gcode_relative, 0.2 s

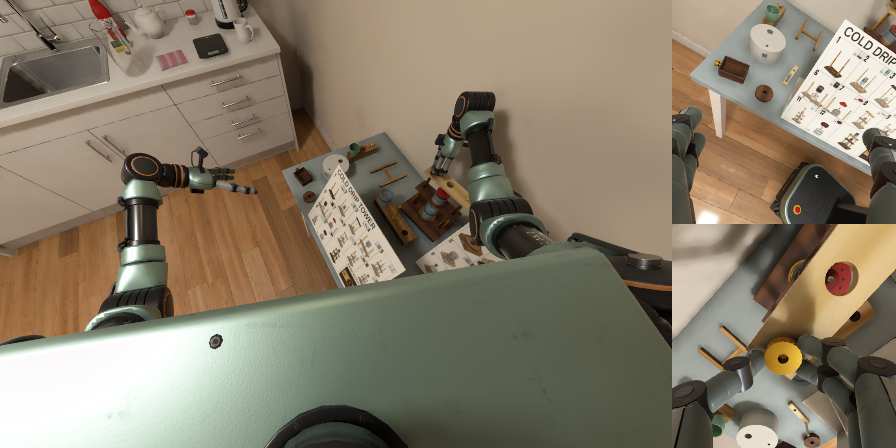R 567 -441 266, 0 0 -100, -92 38 0, 24, tips 0 -23 146, 12 19 147, -12 17 147. L 574 216 314, 26 -70 -67, -75 -58 31, 126, tips 0 75 145, 12 -74 147, -12 -74 147. Base. Camera 115 -10 890, 42 -7 -90, -16 -99 0

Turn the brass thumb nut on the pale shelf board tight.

T1 G91 G1 X0.0 Y0.0 Z0.0 A0.0 B0.1 C-16.7 S7.7
T1 M100 (thumb) 0.0 5.6 -1.7
T1 M100 (index) 0.0 -4.2 -0.9
T1 M100 (middle) 0.0 -0.4 -0.3
